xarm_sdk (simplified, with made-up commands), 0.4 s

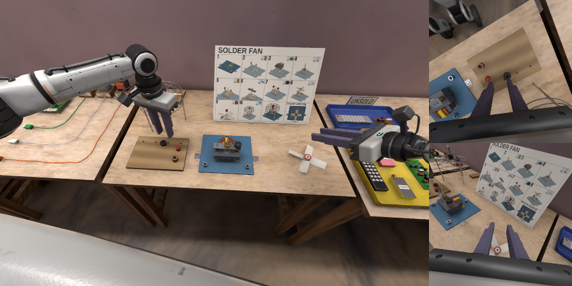R 587 -227 137, 58 58 -57, 71 -70 0, 32. L 519 289 92, 0 0 -100, 18 98 -1, 35. Base. Head 13 51. Camera 144 18 561, 61 14 -78, 23 -97 0
right.set_servo_cartesian([587.2, -227.4, 137.1, -180.0, -55.2, 45.2])
right.set_gripper_position(212)
left.set_servo_cartesian([518.7, 289.4, 92.1, -179.7, -0.2, 169.6])
left.set_gripper_position(230)
base.move(0.0, 0.0, 0.0)
head.move(13.3, 51.3)

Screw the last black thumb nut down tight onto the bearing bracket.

right.set_servo_cartesian([587.2, -227.3, 137.5, -180.0, -55.1, 45.2])
left.set_servo_cartesian([517.5, 311.1, 72.7, -179.8, -0.2, 170.3])
base.move(-0.1, 0.0, 0.0)
head.move(13.2, 51.3)
